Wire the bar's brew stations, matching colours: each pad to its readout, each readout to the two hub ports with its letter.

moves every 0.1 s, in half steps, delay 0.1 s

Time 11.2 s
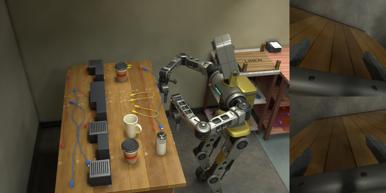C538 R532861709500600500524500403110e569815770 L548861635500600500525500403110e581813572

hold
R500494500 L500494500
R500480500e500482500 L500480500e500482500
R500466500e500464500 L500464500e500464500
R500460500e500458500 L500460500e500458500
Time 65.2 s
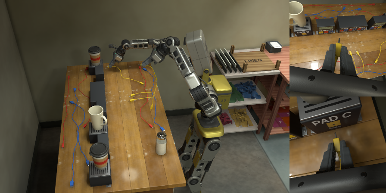C538 R431820751441581492487500599011e534781765 L496733618430570513519500598011e567738564

hold
hold
hold
hold
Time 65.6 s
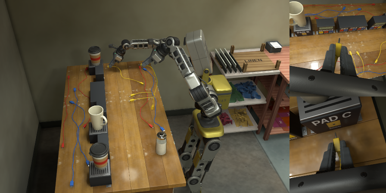C538 R431820751441581492487500599011e534781765 L496733618430570513519500598011e567738564

hold
hold
hold
hold
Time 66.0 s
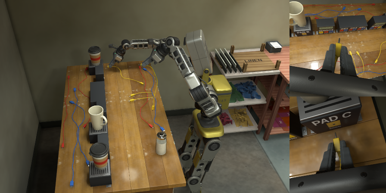C538 R431820751441581492487500599011e534781765 L496733618430570513519500598011e567738564

hold
hold
hold
hold
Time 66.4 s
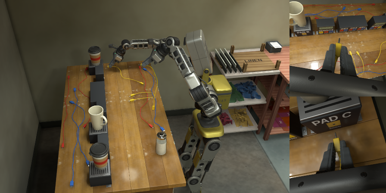C538 R431820751441581492487500599011e534781765 L496733618430570513519500598011e567738564

hold
R493500500500498500500 L495500490500496500500
R486502500499496497500 L487498475500492500500
R484502499 L477498454500488500500
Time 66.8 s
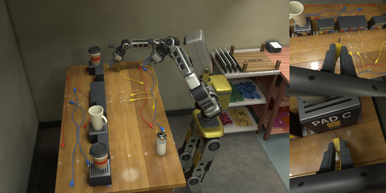C538 R430820751442581492486500599011e532781763 L495733617430570512517500599011e567738564

R483500496501500498500 L468498435500482500500
R485500497 L461498416502476501500
R487498499 L456498405500474500500
R487498499 L456498403500474500500
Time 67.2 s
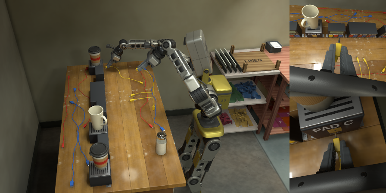C538 R426821751443582492486500599011e529781760 L488732601429570502502500600011e566740561

R487500499 L458498406500476500500
R485502497 L462502411500482500500
R481502497501500503500 L466508416500488500500
R483502496 L470512421500492500500
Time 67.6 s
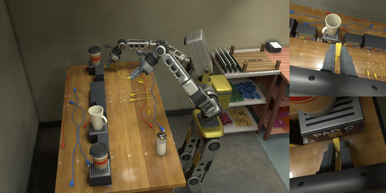C538 R424820750443582492486500599011e527781757 L479732581430571491487500599011e564743560

R487502499 L473514428
L474518433
L476522434
L477530443e505516477
